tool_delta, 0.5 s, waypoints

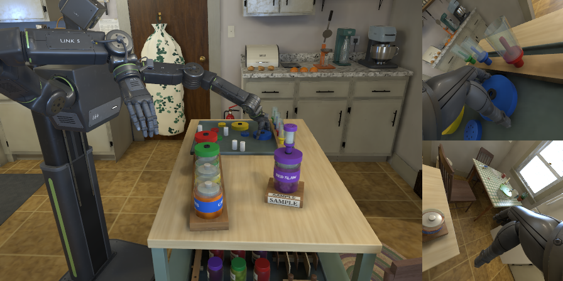R -168 262 716, 0 100 0, 55 0 -83, 81, tips 13 -10 103, 18 89 104, 3 90 105, -11 90 102, -24 88 86. L 237 570 1393, 0 100 0, -62 0 -78, 81, tips 12 11 103, 18 -88 105, 3 -87 105, -11 -83 102, -23 -81 89. Base. Camera 1447, -1 39 92, 100 2 0

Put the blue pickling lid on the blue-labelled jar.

R501500500 L500499424500500500490t500487504i499506502m500505500r500501500l500500501 B500500500
